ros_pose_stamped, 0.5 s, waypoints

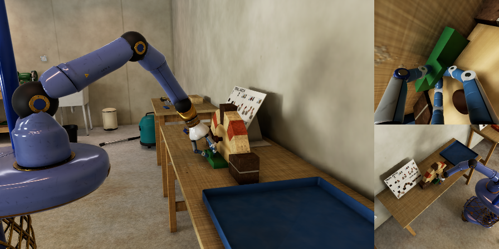R 628 292 42, 46 -1 -89, 89 -2 46, 20, tips 0 -19 145, 11 13 145, -13 13 145. Base. Camera 338 -801 453, 17 96 -24, 98 -18 -3
pose: {position: {x: 0.6281, y: 0.2925, z: 0.0425}, orientation: {x: 0.693, y: 0.681, z: 0.166, w: 0.168}}
gripper: {position: 0.0202}
thumb: {thumb_x: 0.0000, thumb_y: -0.0187, thumb_z: 0.1452}
index: {index_x: 0.0114, index_y: 0.0128, index_z: 0.1448}
middle: {middle_x: -0.0127, middle_y: 0.0134, middle_z: 0.1448}
base: {forward: 0.0000, left: 0.0000, turn_left: 0.000}

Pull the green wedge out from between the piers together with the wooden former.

pose: {position: {x: 0.5661, y: 0.2935, z: 0.0434}, orientation: {x: 0.693, y: 0.681, z: 0.167, w: 0.169}}
gripper: {position: 0.0052}
thumb: {thumb_x: 0.0000, thumb_y: -0.0158, thumb_z: 0.1443}
index: {index_x: 0.0118, index_y: 0.0064, index_z: 0.1438}
middle: {middle_x: -0.0137, middle_y: 0.0078, middle_z: 0.1441}
base: {forward: 0.0000, left: -0.0003, turn_left: 0.000}
